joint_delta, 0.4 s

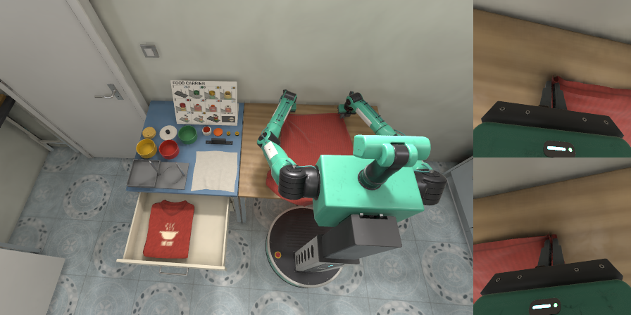R joints 52 13 -50 50 41 -78 26, 756 -181 192, 13 1 -99, 0 -100 -1, 4. L joints 52 14 -47 49 39 -79 23, 762 201 194, 13 0 -99, 0 -100 0, 4. Torso joints 745. Base. Camera -300 405 1625, 45 7 -89, 6 -100 -5

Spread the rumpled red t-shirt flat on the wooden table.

R509487500473494519494501 L505498501485497516492496 B500500500
